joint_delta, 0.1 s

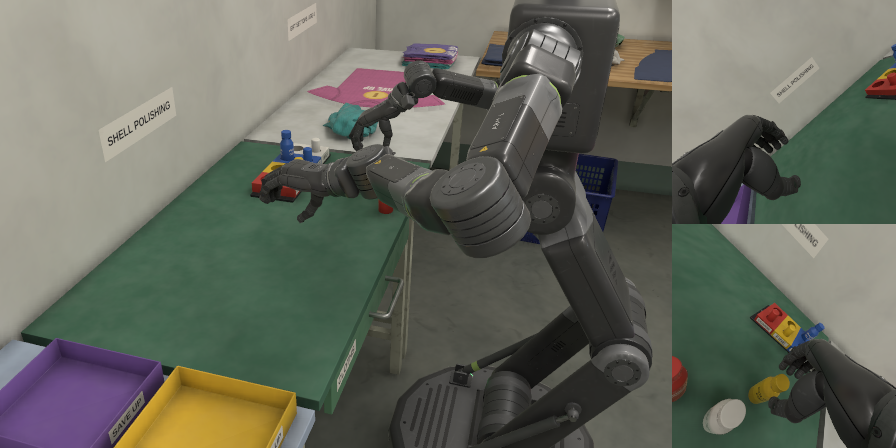R joints -1 38 -14 122 23 -69 24, 398 -252 884, 6 1 -100, 99 13 6, 44, tips 15 18 124, 21 76 126, 4 76 125, -12 77 122, -27 79 109. L joints 22 76 -52 130 -8 -38 80, 424 255 982, 47 -12 -87, -84 22 -49, 51, tips 15 -14 124, 21 -80 126, 4 -79 126, -12 -80 121, -28 -82 109. Torso joints 381. Base. Camera 11 1246 1553, 27 -83 -50, -95 -30 -1

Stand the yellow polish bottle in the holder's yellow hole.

R501500500499500500500498t500503500i500497499m500497500r500497500l500498500 L500500500500500500500499t500501500i500500500m500500500r500499500l500500500 B500500500
